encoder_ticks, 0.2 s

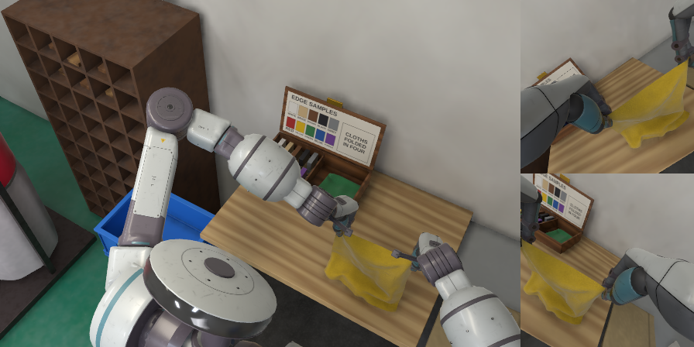R joints 108 75 -82 127 66 -65 54, 629 -291 246, 0 10 -100, 100 8 1, 0, tips 21 53 153, 32 65 156, 6 61 154. L joints 139 26 -115 122 64 -65 99, 627 -60 243, -1 -5 -100, -99 11 0, 0, tips 20 -51 153, 30 -64 155, 6 -59 154. Torso joints 485. Base. Camera -220 -305 1524, 54 34 -77, 52 -85 -1
3282,2906,1110,3493,2795,1309,2659,0,21,53,153,32,65,156,6,61,154,3625,2346,740,3433,2777,1309,3176,0,20,-51,153,30,-64,155,6,-59,154,485,0,0,2048

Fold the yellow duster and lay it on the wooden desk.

3264,2886,1100,3464,2771,1323,2660,0,26,85,139,28,40,144,7,53,149,3604,2338,726,3401,2764,1326,3167,0,25,-82,139,28,-40,144,7,-50,149,486,0,0,2048
